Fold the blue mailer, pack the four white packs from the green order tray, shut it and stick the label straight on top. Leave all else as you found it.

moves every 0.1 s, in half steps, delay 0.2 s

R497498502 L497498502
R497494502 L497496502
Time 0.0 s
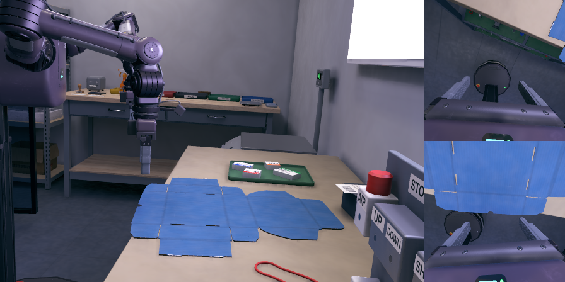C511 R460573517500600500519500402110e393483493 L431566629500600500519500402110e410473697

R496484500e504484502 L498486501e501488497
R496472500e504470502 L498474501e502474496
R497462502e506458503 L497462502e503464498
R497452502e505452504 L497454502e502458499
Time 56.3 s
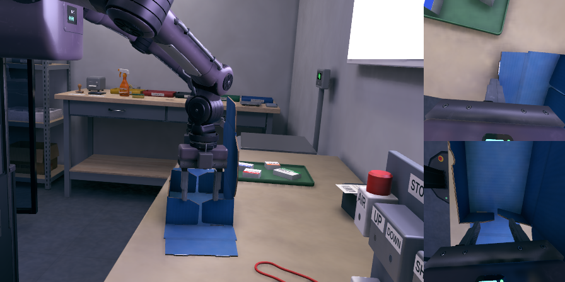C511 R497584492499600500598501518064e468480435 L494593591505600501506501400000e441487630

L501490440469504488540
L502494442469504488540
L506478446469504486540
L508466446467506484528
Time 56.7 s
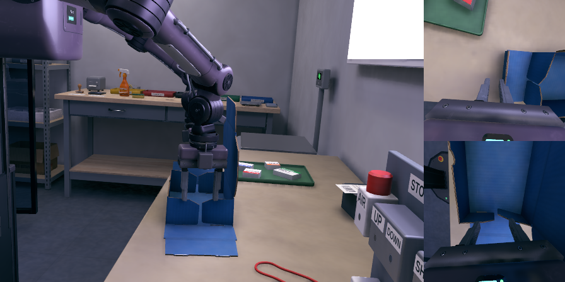C511 R497584492499600500598501518064e468480435 L494589581513598484504483401027e437486634

L508468440467506486500
L507478430469506490500e494502502
L500494418475506490500
L493504411479506490500
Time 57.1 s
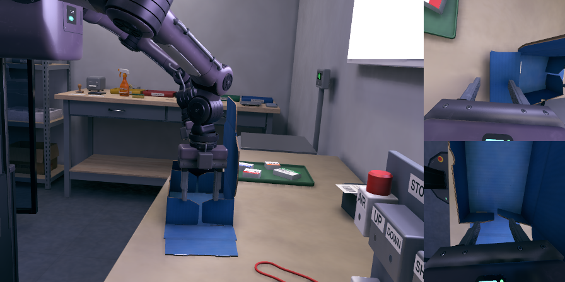C511 R497584492499600500598500518064e468480435 L496583568522589460496460409062e430485638

L492504423486504495500
L496498442496500498500
L501504464506498496500
L501516484513498493491
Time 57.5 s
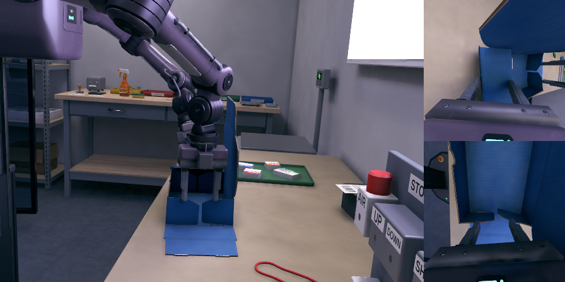C511 R497584492499600500598501518064e468480435 L495582552525582448491448415063e431489636

L504526494519494489500
L506532502525492486479
L506530506527492484500e513514485
L505532508527490486480e515516483
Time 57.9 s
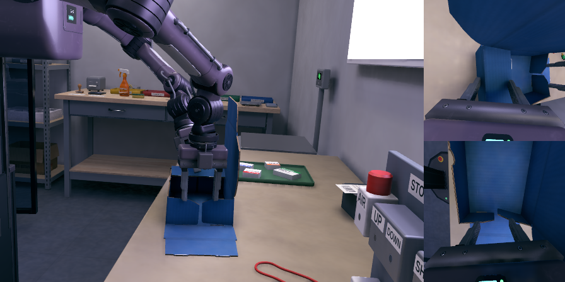C511 R497584492500600500598500518064e468480435 L495585549533585458491459409055e433492633

R498528496 L507532511527488488500e516522477
L508530507527486488490e516524473
L509526511529486488485
R498526494 L509524511527486490490
